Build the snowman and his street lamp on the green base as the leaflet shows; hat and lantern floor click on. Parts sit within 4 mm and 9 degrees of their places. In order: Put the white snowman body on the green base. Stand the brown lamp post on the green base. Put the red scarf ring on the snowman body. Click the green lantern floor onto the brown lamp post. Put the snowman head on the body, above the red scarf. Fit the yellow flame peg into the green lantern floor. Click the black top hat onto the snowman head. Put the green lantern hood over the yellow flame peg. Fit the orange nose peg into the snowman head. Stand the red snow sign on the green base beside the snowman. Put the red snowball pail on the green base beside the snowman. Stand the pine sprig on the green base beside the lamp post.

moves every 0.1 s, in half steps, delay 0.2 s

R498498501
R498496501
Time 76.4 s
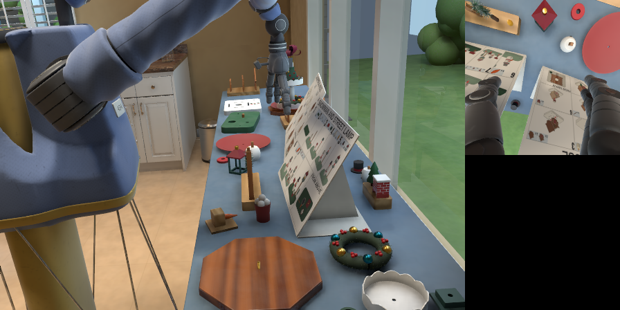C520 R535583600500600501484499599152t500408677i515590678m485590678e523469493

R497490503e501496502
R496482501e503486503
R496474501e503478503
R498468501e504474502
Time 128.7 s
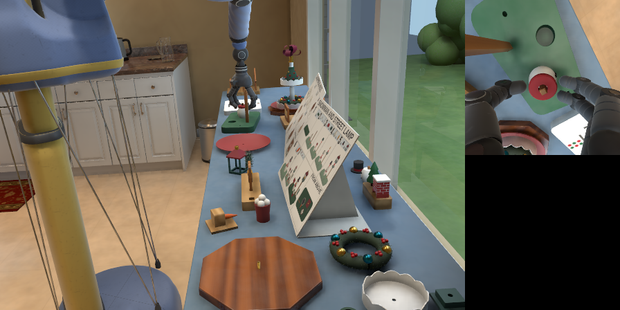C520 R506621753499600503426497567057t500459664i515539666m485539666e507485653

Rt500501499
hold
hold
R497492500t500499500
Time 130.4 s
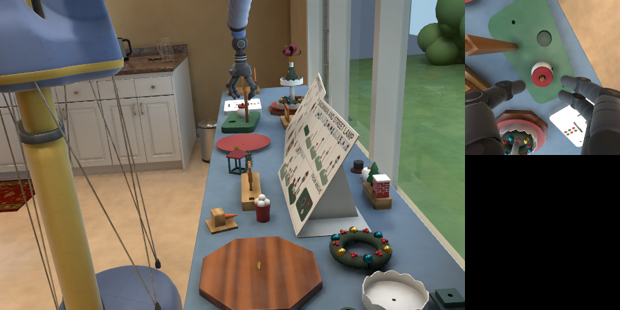C520 R506608753499600503426497567059t500458666i515540667m485540667e510476651

Rt500474501i500530500m500529500
Rt500486499m500515498
Rt500493498
hold
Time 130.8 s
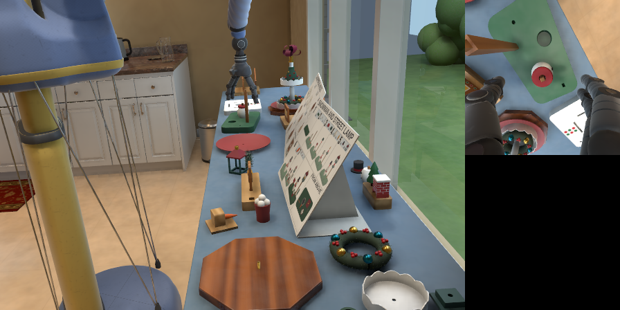C520 R506608753499600503426497567146t500415678i515583680m485583680e510476651

R497492500t500502499i500496500m500496500
R498468494t500511500i500488500m500488500
R498442486t500512500i500488500
R499420472500502500500t500511500i500489500m500490500
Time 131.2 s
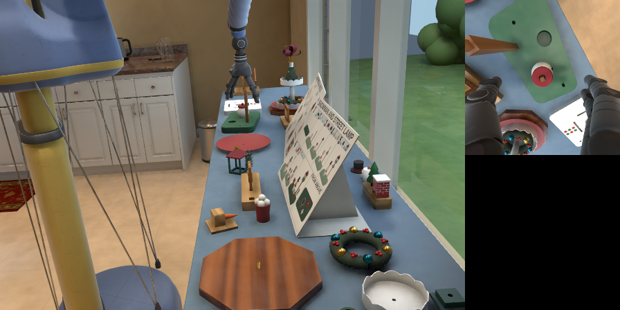C520 R506607753499600503426497567152t500411677i515588678m485587679e510476651

R499408459t500507500i500489500m500489500
R496410446498504501500t500506500i500489500m500489500e531442450
R492422436497504500500t500505500i500489500m500489500
R487456427497504500500t500506500i500489500m500489500
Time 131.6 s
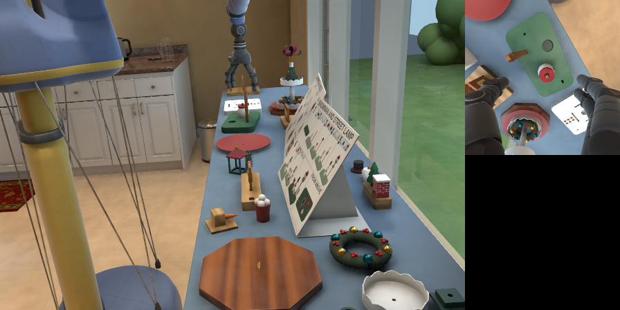C520 R506590745500600504426497568126t500424677i515572678m485573679e515466643

R481490419498504501500t500507500i500489500m500489500
R479528420498504501500t500508499i500488500m500489500
R479554423498504501500t500508499i500488500m500489500
R476566423498504501500t500509500i500488500m500489500
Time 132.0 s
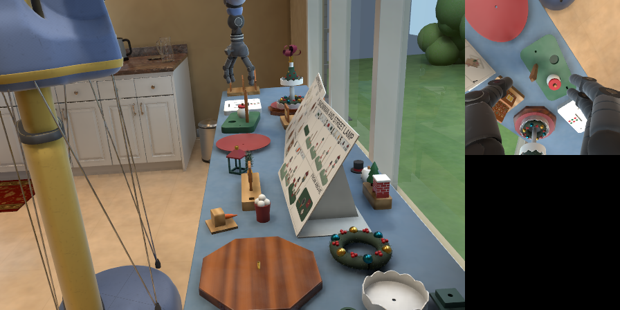C520 R503583729500600504429497570105t500432677i515559678m485559678e522459628

R476562420498504501500t500509500i500488500m500489500e517538449
R475546416t500509500i500495500m500490500e516528444
R478532413498502501500t500509500i500495500m500495500e516522436
R483518425t500509500m500496500e513514444
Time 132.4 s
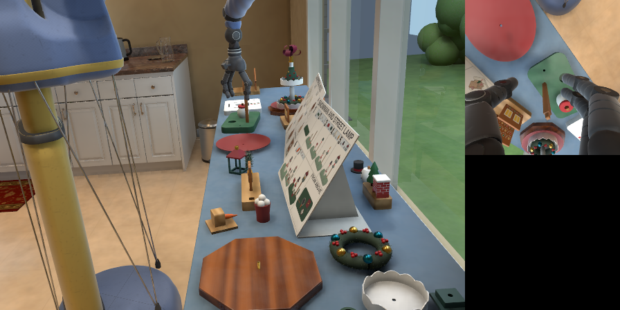C520 R499597711500600503431498572081t500443677i515545678m485547678e527466615

R486510446500502500500t500501500i500499500m500499500
R492500475t500509499i500491499m500491499
Rt500503500i500499500m500499500
R497498503t500505500
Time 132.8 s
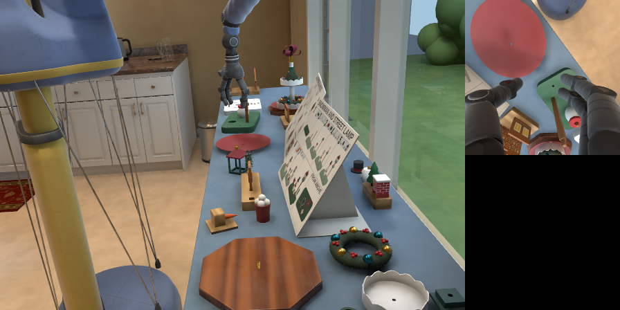C520 R496601697500600503432497573070t500450677i515542678m485542678e530469603

Rt500503500
Rm500502500
B500497496
R497496500 B500490489
